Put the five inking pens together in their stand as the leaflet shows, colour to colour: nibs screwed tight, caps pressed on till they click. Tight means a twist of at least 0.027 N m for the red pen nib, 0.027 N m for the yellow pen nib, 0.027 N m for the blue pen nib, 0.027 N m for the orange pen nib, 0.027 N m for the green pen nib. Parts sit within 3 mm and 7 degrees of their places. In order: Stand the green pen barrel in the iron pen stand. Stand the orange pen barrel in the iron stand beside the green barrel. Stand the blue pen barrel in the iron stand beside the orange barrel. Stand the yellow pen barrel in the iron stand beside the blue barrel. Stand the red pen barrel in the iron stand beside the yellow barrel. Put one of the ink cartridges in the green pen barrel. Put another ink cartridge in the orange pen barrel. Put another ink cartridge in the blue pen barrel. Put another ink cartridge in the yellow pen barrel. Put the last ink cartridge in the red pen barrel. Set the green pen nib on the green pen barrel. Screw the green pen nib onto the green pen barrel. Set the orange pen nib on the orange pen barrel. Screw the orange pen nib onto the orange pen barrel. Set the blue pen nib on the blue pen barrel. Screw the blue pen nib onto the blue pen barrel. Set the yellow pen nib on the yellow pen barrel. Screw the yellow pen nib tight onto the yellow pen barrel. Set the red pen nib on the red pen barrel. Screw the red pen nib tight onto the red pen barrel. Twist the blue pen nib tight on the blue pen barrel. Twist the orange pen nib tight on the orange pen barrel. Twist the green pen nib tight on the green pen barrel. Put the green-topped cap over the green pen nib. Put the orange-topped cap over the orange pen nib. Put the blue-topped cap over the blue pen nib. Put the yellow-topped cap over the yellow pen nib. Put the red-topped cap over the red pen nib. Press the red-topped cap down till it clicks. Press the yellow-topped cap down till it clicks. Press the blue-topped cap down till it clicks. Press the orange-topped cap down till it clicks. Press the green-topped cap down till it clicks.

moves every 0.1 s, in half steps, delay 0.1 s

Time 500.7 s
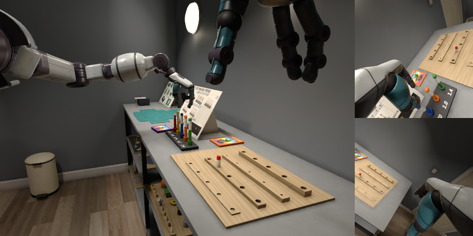C514 R529503326500600500593500537119t521486652i530630654m506630655e439450221 L510554531503600503402502520016t521468653i523417655m509446593e371514542

L539508392e544514492
L539514390
L539514392498500500500
L539516392
L539516394
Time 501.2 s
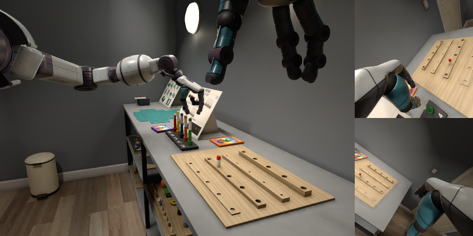C514 R529503326500600500593500537119t521486652i530630654m506630655e439450221 L520557504503600502402502520016t521468653i523417655m509446593e384519539

L537520392498502500500e560522478
L537520392
L537522392
L539526394
L536530396498500498500
